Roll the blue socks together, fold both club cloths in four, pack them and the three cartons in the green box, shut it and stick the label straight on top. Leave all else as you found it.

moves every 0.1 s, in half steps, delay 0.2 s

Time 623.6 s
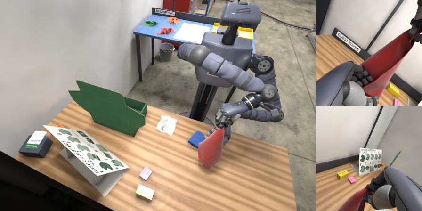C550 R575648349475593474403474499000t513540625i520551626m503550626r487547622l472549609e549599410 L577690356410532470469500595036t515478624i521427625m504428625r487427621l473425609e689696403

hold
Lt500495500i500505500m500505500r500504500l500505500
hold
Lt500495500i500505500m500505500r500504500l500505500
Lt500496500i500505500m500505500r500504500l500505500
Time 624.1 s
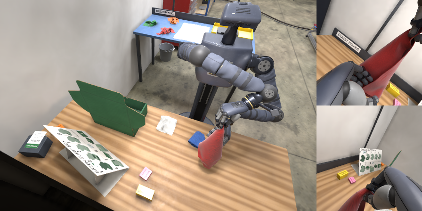C550 R575648349475593474403474499000t513540625i520551626m503550626r487547622l472549609e549599410 L577690356410532470469500595029t515475624i521431626m504431625r487430621l473428609e689696403

Lt500496500i500505500m500505500r500504500l500505500
Li500505500m500505500r500504500l500505500
Lt500496500i500506500m500505500r500504500l500504500
Lt500496500i500506500m500505500r500504500l500504500
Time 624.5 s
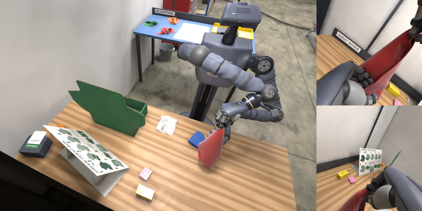C550 R575648349475593474403474499000t513540625i520551626m503550626r487547622l472549609e549599410 L577690356410532470469500595019t515471624i521437626m504437625r487434621l473434609e689696403

Li500506500m500505500r500504500l500504500
Lt500496500i500506500m500505500r500504500l500504500
Lt500496500i500506500m500505500r500504500l500504500
Lt499496500i500506500m500505500r500504500l500504500
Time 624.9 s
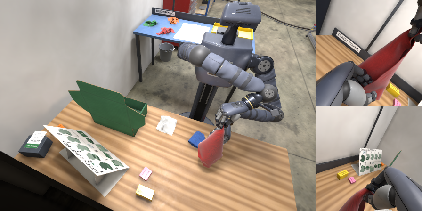C550 R575648349475593474403474499000t513540625i520551626m503550626r487547622l472549609e549599410 L577690356410532470469500595008t516467624i521443626m504443625r487439621l473439609e689696403

Lt499496500i500506499m500505500r500504500l500504500
Lt500496500i500507498m500505500r500504500l500504500
Lt500495500m500506500r500504500l500505500
Lt500494500r500505500l500505500
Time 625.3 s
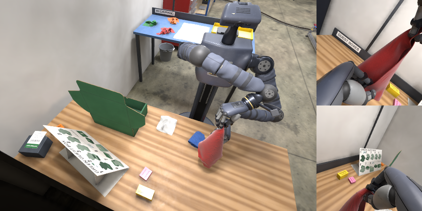C550 R575648349475593474403474499000t513540625i520551626m503550626r487547622l472549609e549599410 L577690356410532470469500595000t515463625i521450626m504449626r487444621l472444609e689696403

Lt500493499r500505500l500505500
Lt500494498i499502499r500507500l500504500
Lt501489496i499505498m501504498
Lt501485494i498508497m501505497
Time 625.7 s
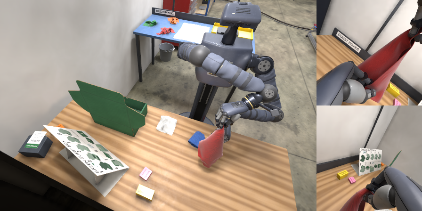C550 R575648349475593474403474499000t513540625i520551626m503550626r487547622l472549609e549599410 L577690356410532470469500595000t515462625i522449626m504452626r487450622l472450609e689696403

Lt502483494i499509497
hold
hold
hold
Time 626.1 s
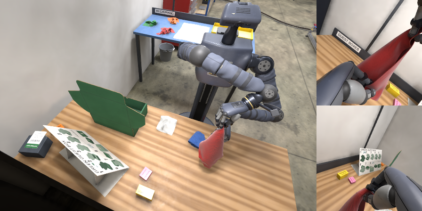C550 R575648349475593474403474499000t513540625i520551626m503550626r487547622l472549609e549599410 L577690356410532470469500595000t515461625i522450626m504453626r487453621l472451609e689696403

hold
hold
hold
hold
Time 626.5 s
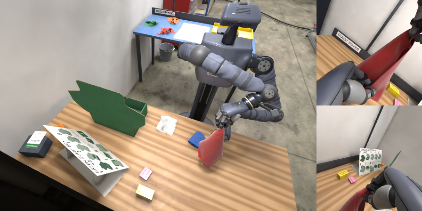C550 R575648349475593474403474499000t513540625i520551626m503550626r487547622l472549609e549599410 L577690356410532470469500595000t515461625i522450626m504453626r487453621l472451609e689696403

hold
hold
hold
hold
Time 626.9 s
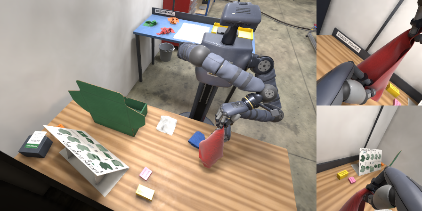C550 R575648349475593474403474499000t513540625i520551626m503550626r487547622l472549609e549599410 L577690356410532470469500595000t515461625i522450626m504453626r487453621l472451609e689696403

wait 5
R496502501500496500500 L499492503498504501500e513464468
R494502500498494501500e483502499 L503488501498508501500e529426440
R491502499498492501500e479506499 L508488499500508500500e530406431
R491504499500492500500e477506499 L501488504503510501500e520388424
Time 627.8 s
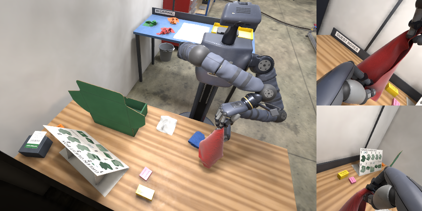C550 R574649349476593473404474497000t513540625i520551626m503550626r487547622l472549609e548599410 L577688357409532473471501596000t515461625i522450626m504453626r487453621l472451609e692688397

R491502499500492500500e479504499 L506488500500510500500e511366423
R487502500497488499500e470504499 L520488491499508498500e512354439
R485504499497482499500e458508499 L529482486501510497500e520366464
R480506498497480499500e450512501 L528474489502516499500e532404494
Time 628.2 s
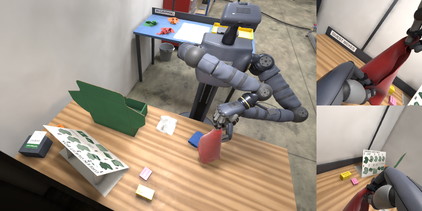C550 R572649348478593470404474490000t513540625i520551626m503550626r487547622l472549609e542600409 L580686356408531478477501597000t515461625i522450626m504453626r487453621l472451609e695660381

R479508499497478499500e450504508 L525472494500520500500e542436514
R478506497497476499500e454488515 L526470496500520500500e545452523
R476506497497476499500e453486517 L525468494500520500500e545460528
R476508497497476499500e451492518 L525468494500520500500e543466530
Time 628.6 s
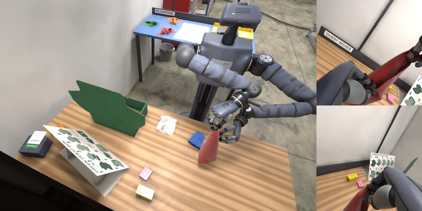C550 R568651347484593466407475474000t513540625i520551626m503550626r487547622l472549609e532600411 L586680355405531491490500600000t515461625i522450626m504453626r487453621l472451609e704644383

R476508497496476499500 L525468494500520500500e540470531
R476508497496474499500 L525470494500520500500e537472530
R476508497497474499500 L527470491500520500500e533472531
R476508497497476499500 L525468494500520500500e526476527
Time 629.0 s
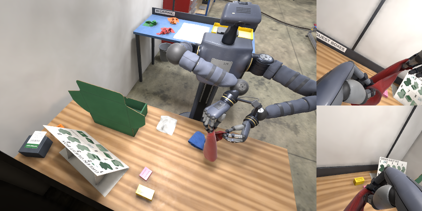C550 R563653346492592461413474457000t513540625i520551626m503550626r487547622l472549609e521599415 L591673354405531505506500600000t515460625i522450626m504453626r487453621l472451609e713637390

R475506495497476499500 L525468494498520501500e523482526
R478508497497478499500e449520518 L523472493500518500500e520488523
R485504499498488501500e467518509 L515484495500512500500e513494513
hold
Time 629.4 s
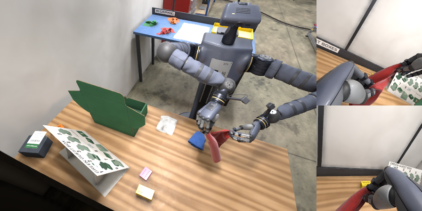C550 R559655345501591458422474442000t514539625i520550626m504550626r487547622l472549609e510601419 L597666353407531519520500598000t515459624i522448626m504453626r487453621l472451609e718632395

hold
R495498497500502500500
hold
hold
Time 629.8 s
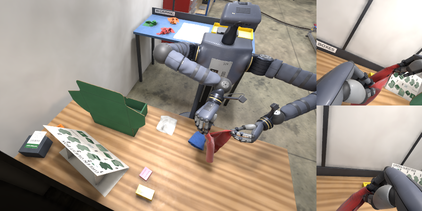C550 R559655345501591458424474441000t514539625i520550625m504550626r487547622l472549609e509602419 L597666353407531521523500597000t515459624i523447626m504453626r487453621l472451609e718632395

R492500501
hold
hold
hold
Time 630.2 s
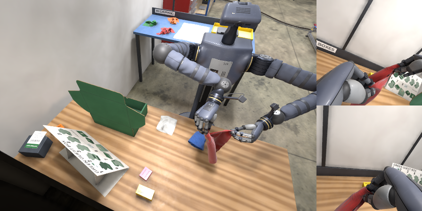C550 R558655345502591458423475441000t514539625i520550625m504550626r487547622l472549609e508602420 L597666353407531521523500597000t515459624i523447626m504453626r487453621l472451609e718632395

hold
hold
hold
hold
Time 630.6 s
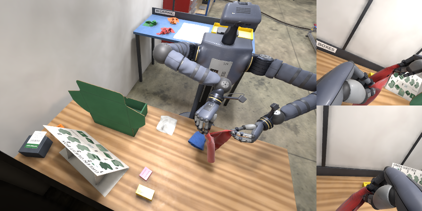C550 R559655345502591458423474441000t514539625i520550625m504550626r487547622l472549609e508602420 L597666353407531521523500597000t515459624i523447626m504453626r487453621l472451609e718632395

hold
hold
hold
hold
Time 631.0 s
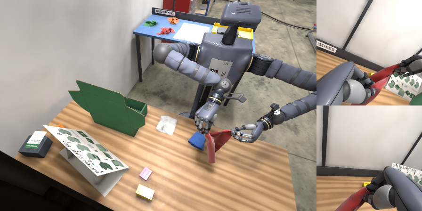C550 R559655345502591458423474441000t514539625i520550625m504550626r487547622l472549609e508602420 L597666353407531521523500597000t515459624i523447626m504453626r487453621l472451609e718632395

hold
hold
hold
hold
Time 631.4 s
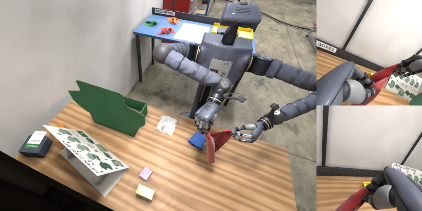C550 R559655345502591458423475441000t514539625i520550625m504550626r487547622l472549609e508602420 L597666353407531521523500597000t515459624i523447626m504453626r487453621l472451609e718632395

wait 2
Rt502512496i500494498m501498498r500503500l499503500
Rt501499498i501506500m500509499r500511501l498511501
Rt501486499i500516501m500519499r500520501l498520501
Rt500483499i500521500m500523501r499521500l500520500
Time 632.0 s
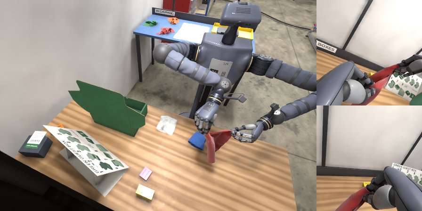C550 R558655345502591458423474441000t515539625i521551626m504551626r487550622l471552610e508602420 L597666353407531521523500597000t515459624i523447626m504453626r487453621l472451609e718632395

Rt498482500i500522500m500515500r500515500l501512499
Rt499491500i500511499r500508499l501507499
Rt500497500i500503500l501504499
Rt500501500
